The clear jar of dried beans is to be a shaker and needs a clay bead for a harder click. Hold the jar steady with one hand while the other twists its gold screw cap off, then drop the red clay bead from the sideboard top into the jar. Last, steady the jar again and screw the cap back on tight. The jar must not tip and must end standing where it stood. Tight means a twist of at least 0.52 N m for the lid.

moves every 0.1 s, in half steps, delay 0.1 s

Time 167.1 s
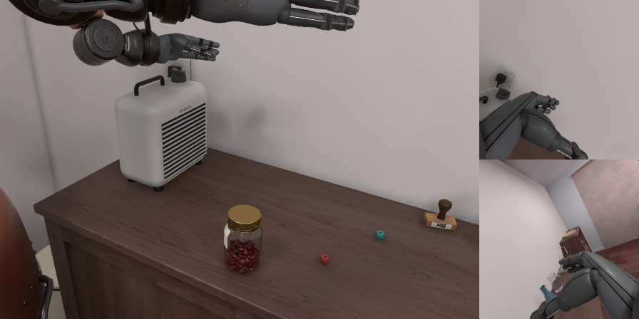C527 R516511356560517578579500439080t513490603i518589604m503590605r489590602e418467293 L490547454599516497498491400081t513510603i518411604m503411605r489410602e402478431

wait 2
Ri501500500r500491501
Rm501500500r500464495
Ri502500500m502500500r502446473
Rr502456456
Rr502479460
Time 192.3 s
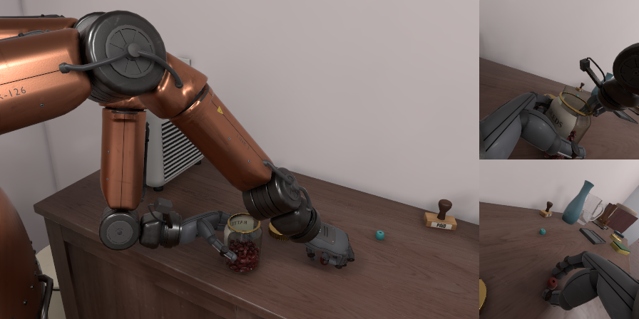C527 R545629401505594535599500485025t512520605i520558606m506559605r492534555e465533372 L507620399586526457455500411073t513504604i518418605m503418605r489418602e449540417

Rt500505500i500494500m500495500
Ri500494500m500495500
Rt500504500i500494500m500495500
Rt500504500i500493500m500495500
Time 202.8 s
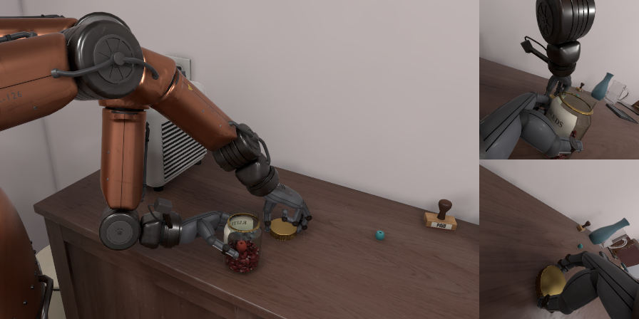C527 R528630424500600500599500512049t513507605i521569605m506569605r492534549e456537381 L507620399586526457455500411059t514496604i517425605m503425605r489425602e449540417

hold
R500486500
R499464498
R497442497500492500500r500501500e502442487
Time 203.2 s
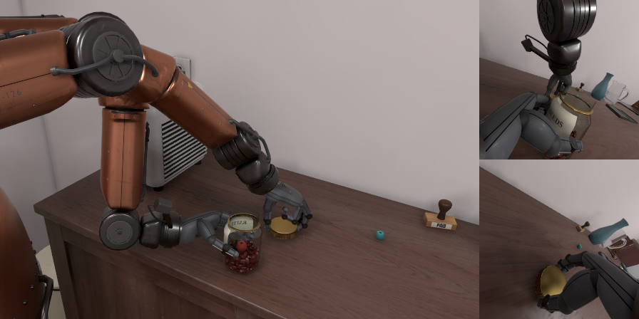C527 R528628424500600500599500512049t513507605i521569605m506569605r492535547e456536380 L507620399586526457455500411059t514496604i517425605m503425605r489425602e449540417

R495426494500480500500e504422478
R491422489500472500500e504416470
R490428488500468500500e507420462
R490432488500466500500
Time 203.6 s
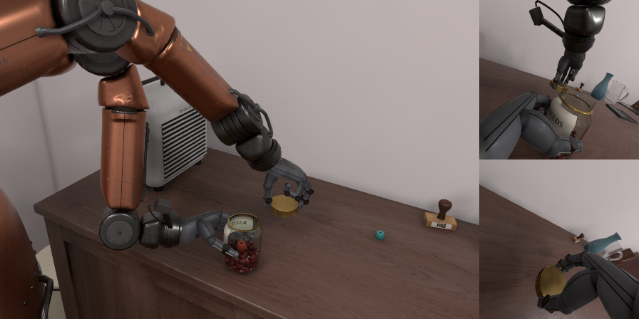C527 R526612422500600500596500528049t513507605i521569605m506569605r492536547e456521376 L507620399586526457455500411059t514496604i517425605m503425605r489425602e449540417

R490436485500466500500
R486446481498466501500
R481456474498464501500
R474470470500466500500
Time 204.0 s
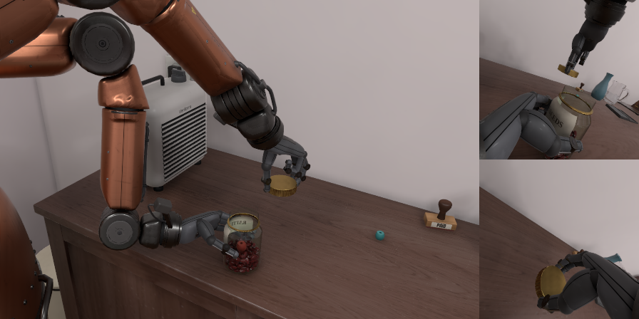C527 R523600419500600500586500552049t513507605i521569605m506569605r492536547e459506366 L507620399586526457455500411059t514496604i517425605m503425605r489425602e449540417

R467484462501466502500
R463494458500466503500
R462500453500464500500
R459502453500466500500
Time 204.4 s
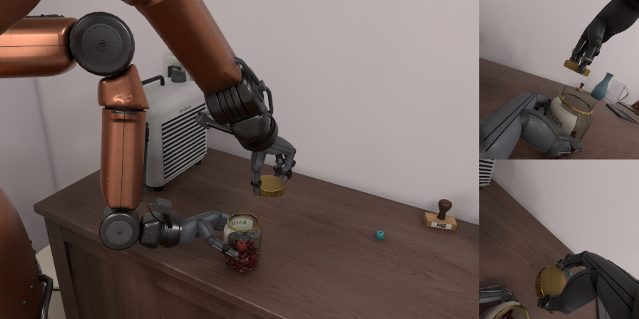C527 R516596410500600500569500572049t513507605i521569605m506569605r492536547e463497353 L507620399586526457455500411059t514496604i517425605m503425605r489425602e449540417

R459504456498468501500
R465510459498474501500
R473516465500484500500
R480514480
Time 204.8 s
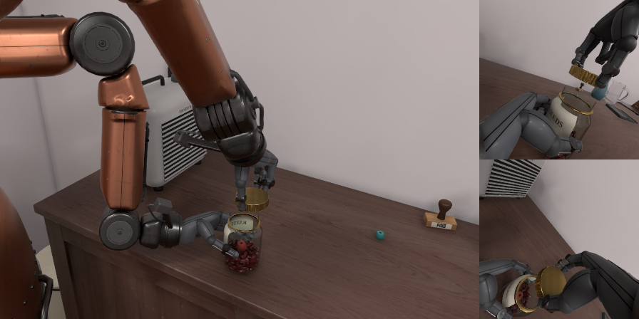C527 R508598401501600500552500586049t513507605i521569605m506569605r492536547e466494341 L507620399586526457455500411059t514496604i517425605m503425605r489425602e449540417

R489508494
R497504497500500503500
R502500499
R502498499500500500500
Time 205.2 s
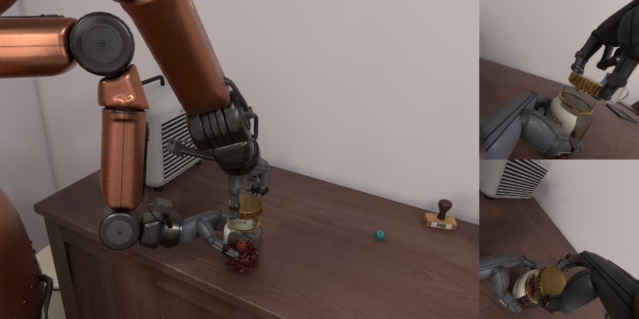C527 R506600399500600500550500586049t513507605i521569605m506569605r492536547e465493342 L507620399586526457455500411059t514496604i517425605m503425605r489425602e449540417

hold
R498500501
hold
hold
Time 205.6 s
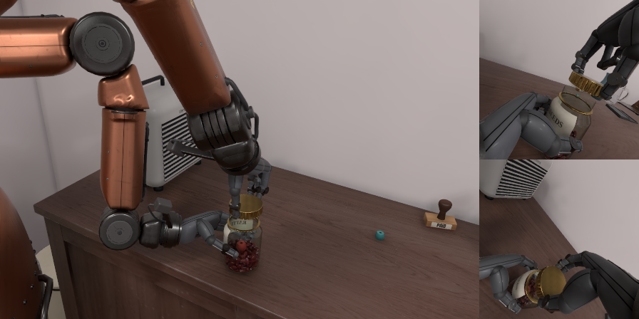C527 R506600399500600500550500586049t513507605i521569605m506569605r492536547e465493342 L507620399586526457455500411059t514496604i517425605m503425605r489425602e449540417

R498508507491500505500
R499512514482500510500
R505510509487502509500
R504510502
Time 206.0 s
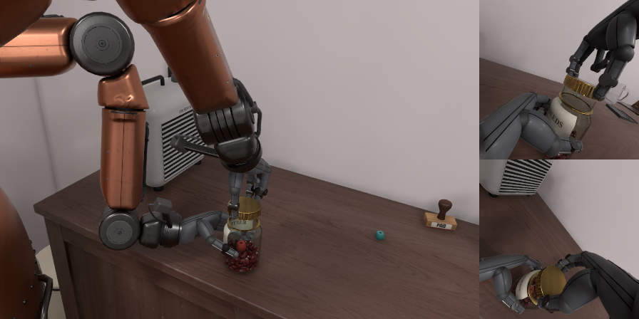C527 R506601401496600492550509586049t513507605i521569605m506569605r492536547e471498336 L507620399586526457455500411059t514496604i517425605m503425605r489425602e449540417

R494510500
R492506494
R492512494506498498500
R496510495512498492500e451474574
